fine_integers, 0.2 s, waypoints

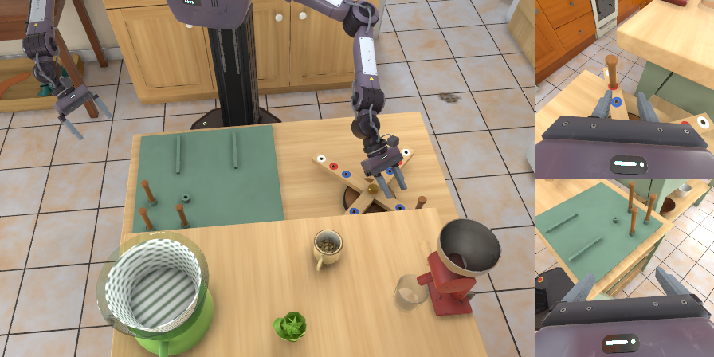R 527 -272 191, 31 64 -71, 92 -38 7, 110. L 553 693 150, 57 57 -60, 71 -71 0, 44. Camera 1347 530 1268, -55 -16 -82, -23 97 -3
52744,-27214,19053,-21403,-14763,-9394,11000,55297,69328,15044,-23410,-9733,-11792,4449

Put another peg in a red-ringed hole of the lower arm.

52795,-27159,19022,-21446,-14697,-9406,11000,55462,64231,15044,-23987,-8790,-12283,4749
